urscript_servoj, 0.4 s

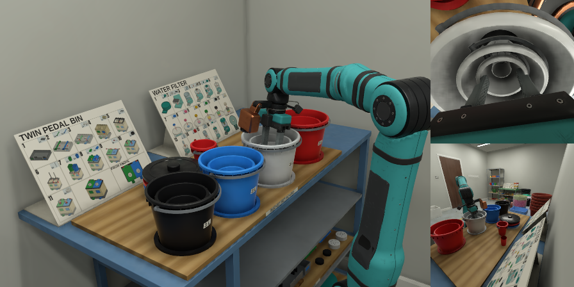R joints 32 -12 113 10 82 -104, 472 -208 128, 5 17 -98, -95 32 1, 55. Camera -248 1043 722, 56 -74 -37, -80 -59 -4
servoj([0.5511, -0.2084, 1.9747, 0.1744, 1.4227, -1.8225])
rq_move(127)

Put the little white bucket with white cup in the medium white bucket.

servoj([0.5528, -0.2072, 1.9860, 0.1761, 1.4089, -1.8271])
rq_move(150)
